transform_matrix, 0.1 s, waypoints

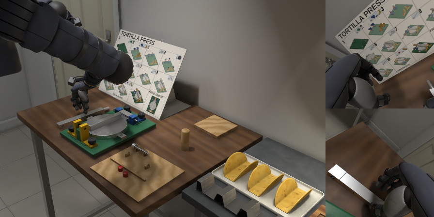R 416 168 49, 0 1 -100, -11 99 1, 31, tips 15 24 124, 21 70 125, 4 70 126, -12 70 121, -27 72 109. L 511 250 222, 0 0 -100, -100 -8 0, 15, tips 15 -26 125, 15 -68 125, 6 -44 74, -10 -40 66, -21 -39 59. Base. Camera -185 -988 699, 59 66 -46, 75 -66 0
right matrix: -0.994 -0.108 -0.002 0.416 -0.108 0.994 0.006 0.168 0.001 0.006 -1.000 0.049; gripper: 0.031; thumb: 0.015 0.024 0.124; index: 0.021 0.070 0.125; middle: 0.004 0.070 0.126; ring: -0.012 0.070 0.121; little: -0.027 0.072 0.109
left matrix: 0.084 -0.996 -0.001 0.511 -0.996 -0.084 -0.001 0.250 0.001 0.001 -1.000 0.222; gripper: 0.015; thumb: 0.015 -0.026 0.125; index: 0.015 -0.068 0.125; middle: 0.006 -0.044 0.074; ring: -0.010 -0.040 0.066; little: -0.021 -0.039 0.059
base: 0.000 0.000 0.000

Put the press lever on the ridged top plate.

right matrix: -0.994 -0.108 -0.001 0.416 -0.108 0.994 0.006 0.168 0.001 0.006 -1.000 0.031; gripper: 0.030; index: 0.021 0.070 0.126; middle: 0.004 0.070 0.125; ring: -0.012 0.071 0.122; little: -0.027 0.073 0.109
left matrix: 0.082 -0.997 0.001 0.511 -0.997 -0.082 -0.007 0.249 0.007 0.000 -1.000 0.222; thumb: 0.016 -0.025 0.124; ring: -0.010 -0.040 0.067
